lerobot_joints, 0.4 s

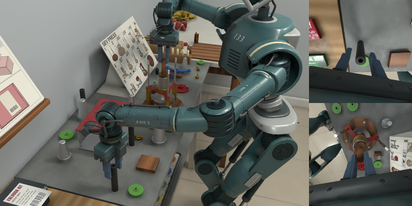R joints 102 41 -86 119 104 -96 9, 368 -129 241, 0 0 -100, 94 -34 0, 17. L joints 84 48 -92 67 89 -82 -15, 559 362 88, 0 0 -100, -57 -82 0, 44. Torso joints 386. Base. Camera 471 1160 828, -4 -85 -53, -100 5 1
{"right_j1.pos": 101.9, "right_j2.pos": 40.9, "right_j3.pos": -86.0, "right_j4.pos": 118.8, "right_j5.pos": 103.7, "right_j6.pos": -96.2, "right_j7.pos": 8.8, "right_grip.pos": 15, "left_j1.pos": 83.7, "left_j2.pos": 47.7, "left_j3.pos": -91.8, "left_j4.pos": 67.4, "left_j5.pos": 88.6, "left_j6.pos": -82.4, "left_j7.pos": -14.7, "left_grip.pos": 40, "t1.pos": 386.2, "forward.pos": 0.0, "left.pos": 0.0, "turn_left.pos": 0.0}

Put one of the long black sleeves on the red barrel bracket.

{"right_j1.pos": 97.1, "right_j2.pos": 41.5, "right_j3.pos": -88.9, "right_j4.pos": 120.6, "right_j5.pos": 97.5, "right_j6.pos": -92.5, "right_j7.pos": 9.3, "right_grip.pos": 10, "left_j1.pos": 83.0, "left_j2.pos": 47.7, "left_j3.pos": -91.8, "left_j4.pos": 67.4, "left_j5.pos": 88.4, "left_j6.pos": -81.5, "left_j7.pos": -14.6, "left_grip.pos": 14, "t1.pos": 386.2, "forward.pos": 0.0, "left.pos": -0.1, "turn_left.pos": 0.0}
